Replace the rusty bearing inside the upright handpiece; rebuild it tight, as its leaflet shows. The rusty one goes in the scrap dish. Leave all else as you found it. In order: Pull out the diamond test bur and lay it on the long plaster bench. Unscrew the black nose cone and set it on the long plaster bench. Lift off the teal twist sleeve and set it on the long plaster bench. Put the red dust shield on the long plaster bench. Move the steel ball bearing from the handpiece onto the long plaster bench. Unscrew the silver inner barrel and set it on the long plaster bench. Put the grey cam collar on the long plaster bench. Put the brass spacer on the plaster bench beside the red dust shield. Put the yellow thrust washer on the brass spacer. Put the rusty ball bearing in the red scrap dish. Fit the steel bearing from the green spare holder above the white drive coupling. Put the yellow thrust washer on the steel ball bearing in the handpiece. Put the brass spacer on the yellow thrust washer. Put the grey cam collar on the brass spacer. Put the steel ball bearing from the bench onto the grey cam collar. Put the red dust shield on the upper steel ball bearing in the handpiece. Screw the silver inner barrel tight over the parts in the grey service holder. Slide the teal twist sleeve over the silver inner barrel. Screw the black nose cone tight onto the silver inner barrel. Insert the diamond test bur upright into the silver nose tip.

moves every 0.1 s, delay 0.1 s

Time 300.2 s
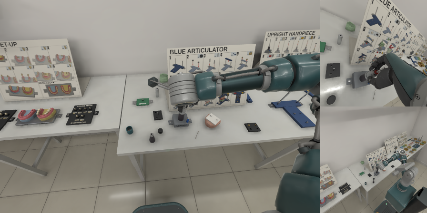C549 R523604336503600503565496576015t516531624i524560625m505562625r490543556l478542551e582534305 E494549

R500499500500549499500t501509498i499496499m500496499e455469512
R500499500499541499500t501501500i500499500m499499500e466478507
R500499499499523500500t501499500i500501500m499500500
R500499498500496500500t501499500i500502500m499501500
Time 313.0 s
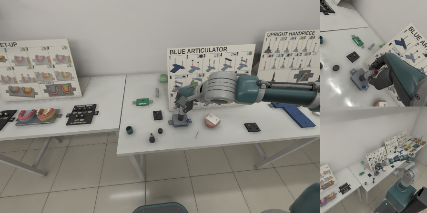C549 R523604336498600504466496594015t516531623i524562625m505561625r490543556l478542551e609542281 E494549

R498499499501554499500e455488546
R498499499500554499500e450485543
R499499499500554499500t502514496m500493497e450487537
R499499499499554499500e447479529
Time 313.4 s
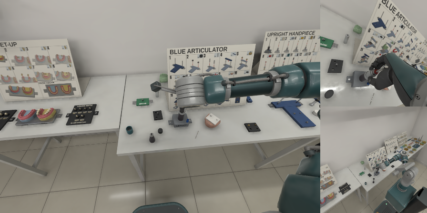C549 R523604336501600504542496590015t516530623i524562625m505560625r490543556l478542551e592538299 E494549

R499500499499554498500m500494497e446468521
R499499499499548498500t501507499i499496499m500497499e453470513
R499499499500539499500t501500500i500501500m500501500e468481507
R499499499500517499500t501499500i500501500
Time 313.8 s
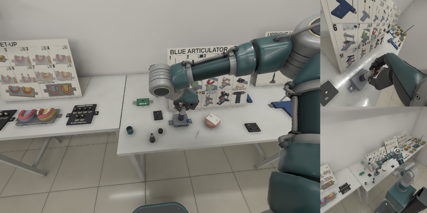C549 R524604336504600502593495536016t515530624i524561625m506561625r490543556l478542551e572527308 E494549

R499499499500491499500t501499500i500502500m500501500
R500499499500469500500t501498500i500502500m500502500
R500500499500455500500t500497500i500504500m500503500
R500500498500448500500t500496499m500504500
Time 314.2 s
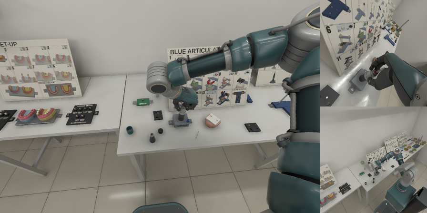C549 R524604336504600502587495548021t516527624i524564625m506563625r490543556l478542551e575524305 E494549

R499500498500446500500m500502500
R499499498500446500500t499500500i500503500m500504500r500499502l500498504
R499499498501445500500r500498506l500499503
R499499498501447500500m501503500r500499504l501498506
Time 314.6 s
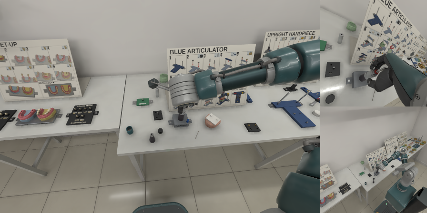C549 R523604336502600504536496593027t516524623i524567625m506566625r490543556l478541551e590527296 E494549

R500499498501449500500i499501500r500499503
R500500499500453500500t500500501r500500502l500500503e533516464
R500499500500460501500l500500502
R499499500500465501500r500500502l500500502
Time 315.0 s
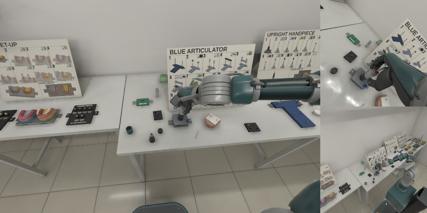C549 R523604335499600504456496590029t515525624i523569625m506569625r490541562l478540557e609535279 E494549

R499499500501467501500r500500502
R500499501501468501500e506510494
R500499501500469501500r500500502l500500501e504517500
R500500500500470500500e503524504
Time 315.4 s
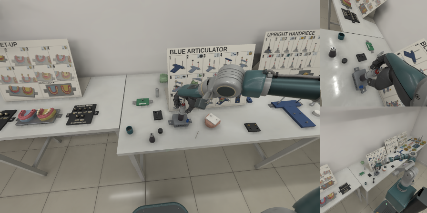C549 R523604336497600503423496564029t515525625i523569625m506569625r490541564l479539559e611537276 E494549

R499500499500466500500e499526510
R499500499500461500500r500499501e494526516
R499499500500456501500
R499499500500451501500
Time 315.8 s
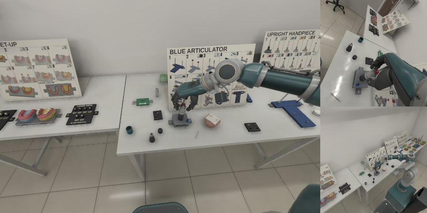C549 R523603336495600500401495510029t515525625i523569625m506569625r490540566l478539560e608548283 E494549

R498499499501448500500
R498500499501446500500
R499500499500445499500e461500538
R499500500500445499500
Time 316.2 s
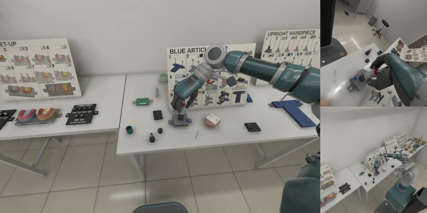C549 R523603336495600497422494438029t515525625i523569625m506569625r490540566l478539560e595551298 E494549

R498499500500446498500t500503499i500498500m500497500e457492531
R499500499501446498500t500504499i500499500m500499500
R499499499501448498500t501509498i500497499m500497499r500500498l501500498e461485521
R499500499501456498500t500504500i500496500m500496500r499500500l501500500e467476514
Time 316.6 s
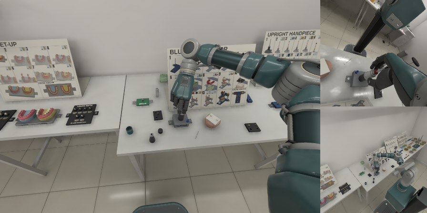C549 R523604335497600495480494402025t515527624i523568625m506567625r490540566l478539560e582549307 E494549

R499498499501468498500t500498500e475473508
R500499499501483498500m500497501r500500501l500500501
R501499499i500496500m500496500
R501500499500499499500i500496500m500495500
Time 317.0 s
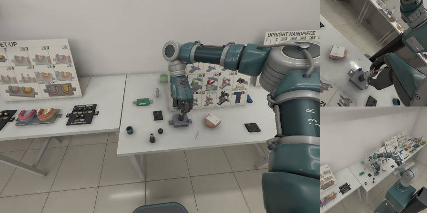C549 R523604335501600495527495404022t515527624i523565625m506564625r490540566l479539559e573541311 E494549

Ri500496500m500495500
Ri500495500m500501500
Rt500504500i500498500m500498499
Rt501510498i499496498m499495497r500501498l500500498
R499500500501503500500t501516496i499493497m499491496r500500497
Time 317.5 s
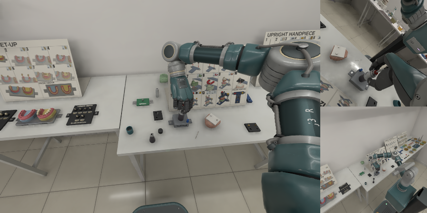C549 R523604335501600494528494404020t515526624i524561626m507562626r490540566l479539560e572541311 E494549

R499500500501513500500t501513496m499493497l501500497e506499497
R500500499500526500500t500509498i499494498m500494498r500500497
R500500499500540500500t501510497i498493497m500493497r500500497l501501497e523503489
R500500499500550500500t502512497m500492497
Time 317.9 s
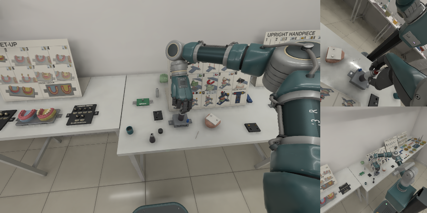C549 R523604336501600495509495401016t515529624i524561625m506560625r490540563l479539557e575541310 E494549

R500499499500553500500t502514497i498492498r500500497l500500498e538501477
R500500499500554501500t503514496l500500498
R500500499500554501500i499492498r500501497l500500498e542500467
R500500498500554501500
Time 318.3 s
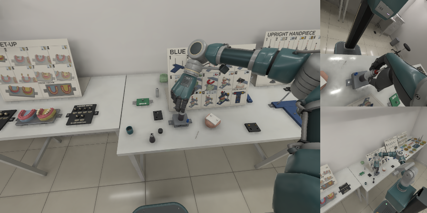C549 R523604336497600496438495422016t514530624i523561625m506560625r490540559l479540554e590542301 E494549

R500500498500555500500t502513496l500501498e537499462
R500500498500553500500r499501498
R500500498501548500500e523491467
R500500498501543500500
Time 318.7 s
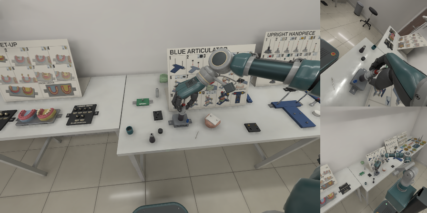C549 R523604336495600499401495490016t514530624i524561625m506560625r490541557l479541552e605541286 E494549

R500500498501539500500r500502499l500501499
R500500498500534500500
R499500497500530500500e503491491
R499501497500529500500e505503494
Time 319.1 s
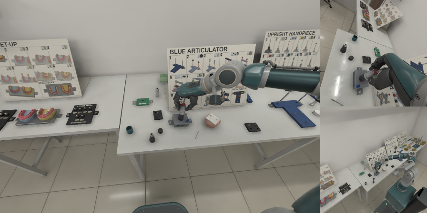C549 R523604336496600502414495551016t514530624i524561625m506561625r490543556l478542551e610534277 E494549

R499501497500530500500e505512498
R499500497500532499500e502516504
R499500497500534499500e498517510
R499500498501539499500e492517519
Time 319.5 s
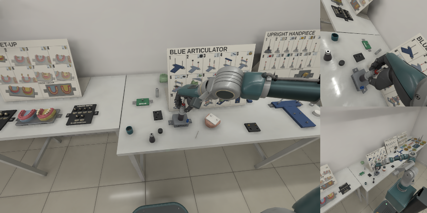C549 R523604336496600503440495580016t514530623i524561625m506561625r490543556l478542550e611538277 E494549

R499500498501546499500t504513497m500491496
R499500498500552499500
R499500498500554499500
R498500499500555499500e449487545
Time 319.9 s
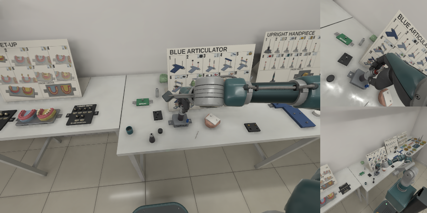C549 R523604336499600504501496600016t515530624i524561625m506561625r490543556l478542550e603541289 E494549

R498500499500555499500e446487540
R498500499499554498500e446479531
R499500499499554498500e447467521
R499499499500549498500e453468513
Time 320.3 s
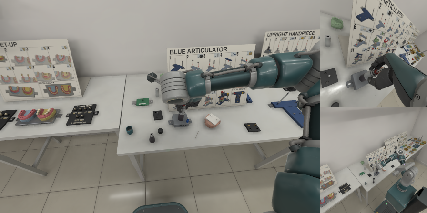C549 R523604336503600502579496561016t515529624i524561625m506560625r490543556l478542550e576530307 E494549

R499499499500540499500e466481508
R499500499500526499500
R499499498500512499500
R499499498t506514495
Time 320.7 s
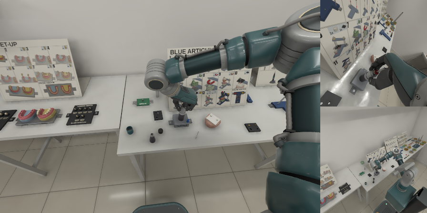C549 R524604336505600501599495515016t513529624i524560625m506561625r490543556l478542550e567526309 E494549

hold
hold
R499499498t504507499i499497499m500495498
R499497498501497501500t500500501i500500501m500499500
R500492497506487504500t500499501i500501500m500501500
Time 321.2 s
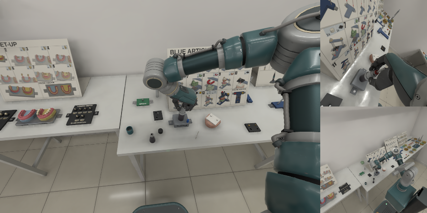C549 R524604336505600501599495514016t513529623i524560625m507561625r490543556l478542550e567526309 E494549

R501487496511475508500t500499500i500502500m500501500
R502484496514461510500t500498499i500502499m500502499e549492470
R503484497514451510500t500497499i500502499m500503499e563500459
R503485497512447511500t501492500i500510500m500510500r500498504l500499503e575516446
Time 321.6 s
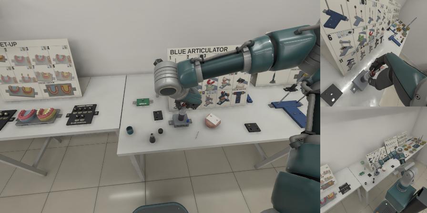C549 R524599336489598515583501555021t513527624i524562625m507563625r490543556l478542550e587523297 E494549

R502486499510448513500t501492500i500511500m500511500e577533436
R502487500507454513500t502495501r500498507l501498506e564541436
R502489501505460512500m500503500r500500504l500499503e546538444
R501490502503463511500r500500504l501498504
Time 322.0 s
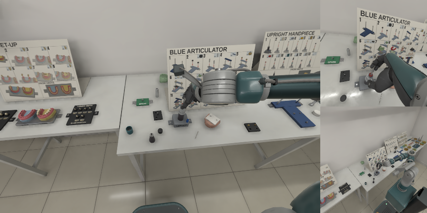C549 R524594335464593511533502594038t514519624i524573625m507574625r490541560l478541554e609534278 E494549

R501490503502467510500r500500502l501499503
R501491503500471510500i499501500r500500502
R501492503499473510500r500500502l500500502e504514494
R501492504498473509500e501515503
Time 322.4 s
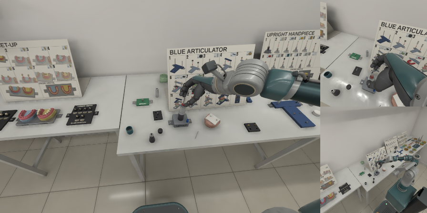C549 R524590336450586490484502599039t515519625i524574625m507574625r490541564l479539558e617543265 E494549

R501490504496473511500r500499501e498516511
R500488503494473513500r500499501e494512518
R499490502496481510500
R498494500499491505500
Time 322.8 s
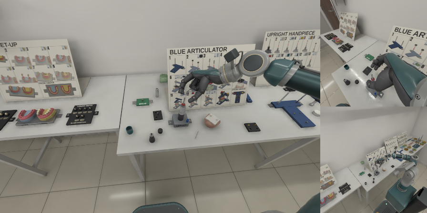C549 R524585336445574462444501583040t515519625i523574625m507574625r490540566l478539559e615549271 E494549

hold
hold
hold
Rt500498500i500503501m499498499
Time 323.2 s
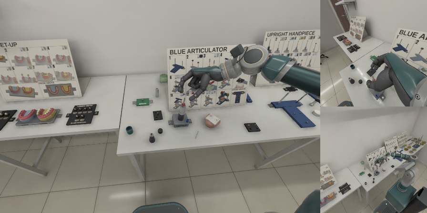C549 R524584336445573459440500580040t515519625i523574625m507574625r490540566l478539559e615549272 E494549

Rt500490501i498513502m499485490
Rt500478501i495523501m499475474
Rt500473499i493526498m500473459
Rt501478497i494519496m502485461
Rt500488497i496509497m502495477
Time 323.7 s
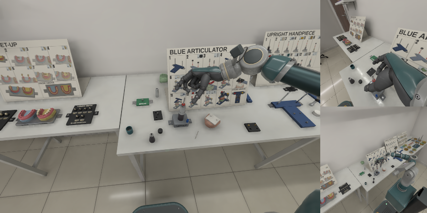C549 R524584336445573459441500580058t515500626i519597626m505549600r490540566l478539559e615549272 E494549

Rm500498492
Rm500499496
hold
R499504499t500509501i500489502
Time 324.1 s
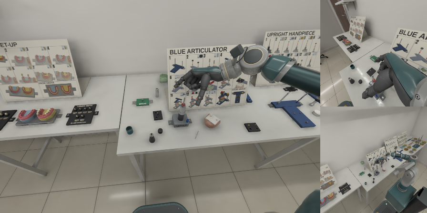C549 R524584336445573459441500580071t515488623i515606623m507543576r490540566l478539559e615549272 E494549

R499513499t500515502i500483502
R499524499t500516501i500483501
R499533498t500513500i500487500
R499537498t500511500i500488500
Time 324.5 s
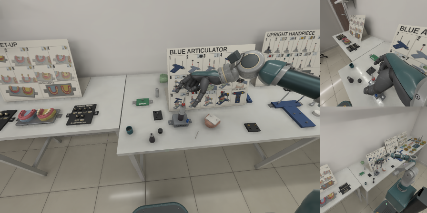C549 R524590336445573459440500580051t515501625i515590625m506543574r490540566l478539559e615550272 E494549

R499535499t500512500i500487500
R499530499t500513500i500488500
R499523499t500511500i500495500e498504503
R498516498t500509500i500495500
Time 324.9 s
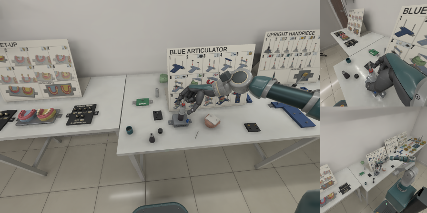C549 R524605336445573459440500580029t515515625i515575625m506543574r490540566l478539559e615555273 E494549

R498511498t500499500i500496500
R499507499t500499500i500499500
Rt500501500i500499500
R500500499t501509499i501493499m500500499r500500499l501500499
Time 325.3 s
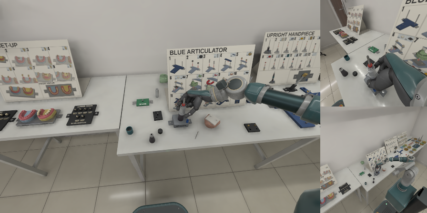C549 R524611336445573459440500580021t515520625i515571625m506543574r490540566l478539559e614556274 E494549

Rt500504500i500499500m500501500r499500500l501500500
Rt500506499i500494499r500500499
Rt500498500i499502500r500500501l500500501
Rm500500501
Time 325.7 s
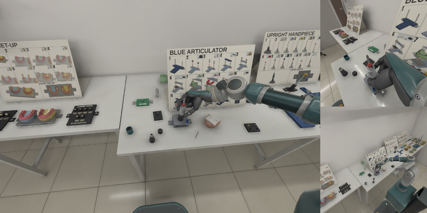C549 R524611336445573460441500580014t515527624i515568625m506544574r490540566l479539559e614556274 E494549

Rt500502500i500501500
Ri500501500
Rt500504500
Rt500503500
Rt500503500
Rt500502500i500497500r500500499
Rt501516495i502483496m500500498r500500498l500500498
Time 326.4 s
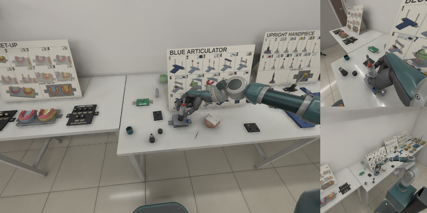C549 R524611336445573459440500580013t515529624i515570625m506544574r490540566l479539560e614556274 E494549

Rt503532486i505467487m500500497r500500497
Rt506545474i508456475m500500497r500500497l501500497
Rm500500497r500500497l501501497
R500499500500505500500t506544475i507456475m500500497r500500497
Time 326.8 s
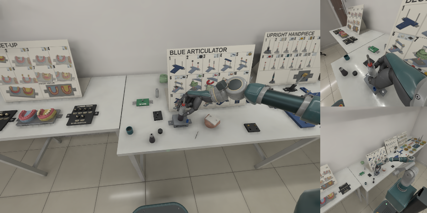C549 R524611336445573459440500580008t515532623i516567625m507544571r490540563l479539557e614556274 E494549

R501499499500517499500m500500497r500500497l501501498
R501499498500524499500m500500497r500500497l500500498
R501499498501523500500m500500497l500500498
R500500499501519501500i508455474m500500497r500501497l500500498
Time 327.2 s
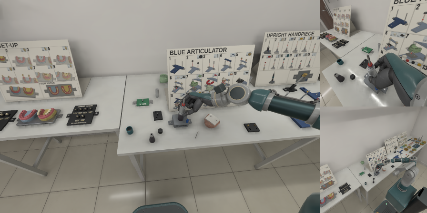C549 R524611336437574475464501593007t513533623i516568625m507544567r490540560l479540554e618554268 E494549

R500500499500518500500
R500500499500517500500t510542476m500500497r500501498l500501498
R500500499500516500500
R500500499501516500500
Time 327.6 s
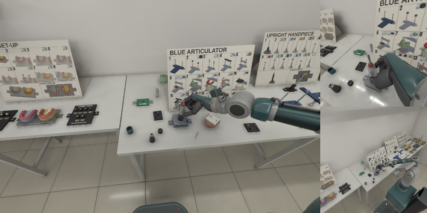C549 R524611335433573489484501599007t511534623i516568625m507544564r490541557l479540552e619553265 E494549

R500500500501516500500t513541476m500501499r499501499l500501499
R501500501501512500500
hold
R501500502501503500500r500502499
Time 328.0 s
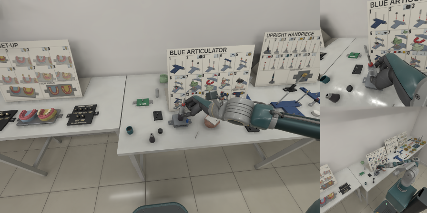C549 R524611335432574500502501600007t511534622i516568625m507545563r490542556l478542551e620555263 E494549

hold
hold
R501500501500509500500
R501500500500515500500t514541476
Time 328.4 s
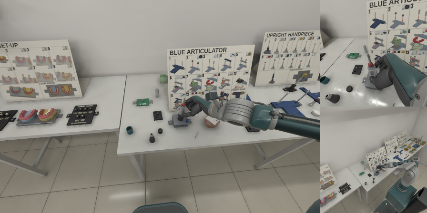C549 R523611335432573503506501600007t511534622i517569625m507545563r490543556l478542551e620556262 E494549

R501500501501513500500
hold
R501500502t516540477i508453473
hold
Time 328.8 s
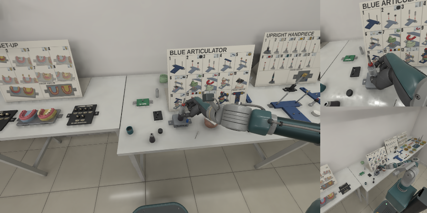C549 R523611335433573510516501599007t510535622i517569625m507545563r490543556l478542551e620557263 E494549

R501500502501503499500
R501500501501509499500t517540476
R501500501501516500500
R499500501501513501500
Rt514541476i510457477
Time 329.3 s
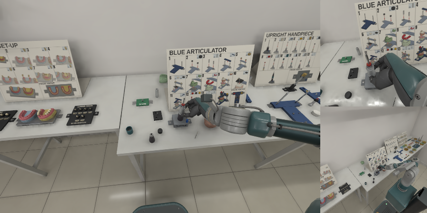C549 R524611335435574517526501596006t514534623i515567624m507545563r490543556l478542551e619557264 E494549

hold
hold
Rt507523491i504477492
Rt500501500i500499500
Rt500499500i500501500
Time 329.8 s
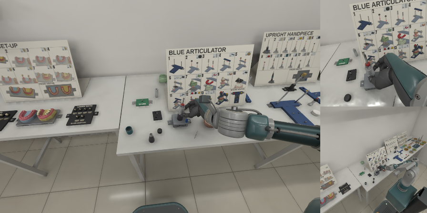C549 R524611335435573521531500595006t514533623i515566624m507545563r490543556l478542551e618558264 E494549

R495499501500500500500i500502500
R496500501t503500499i500502499
hold
R499500500500497500500i500501500
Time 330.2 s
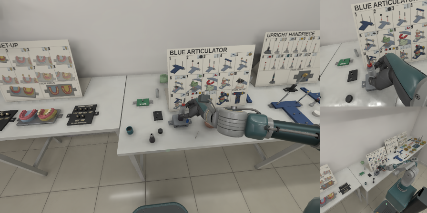C549 R524611335435573520530500595012t513529623i515569624m507545563r490543556l478542551e619557265 E494549

R499500500500492500500t502497501i500503502m500499511r500497510l501497509
R499500501500485500500t502501501i501501502
R500500501500479499500t502510498i502491499m500499507r500498507l501499505
R500499501500478500500t500497501i500498500m500500502r500500502l500500502
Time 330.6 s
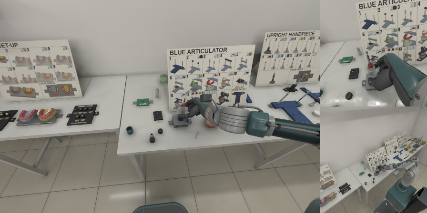C549 R524611336433573512519501598015t515527624i515571625m507543571r490540563l479539557e619557263 E494549

R500499502500481501500t500494501m500500502r500500501
R500499502501484500500t499493501i499502501
R499499501501484500500e497498505
R498499500500484500500t500499500
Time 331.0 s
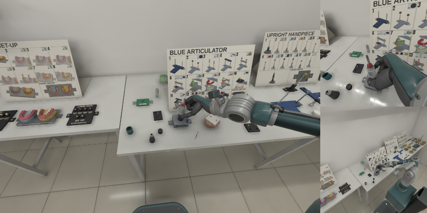C549 R524611336432573493490501600017t515524624i515570625m507543574r490540566l479539559e619555263 E494549

R498499500500483500500e498505508
R498499501500482500500t500501500
R497500501500478500500
R497499500501478500500
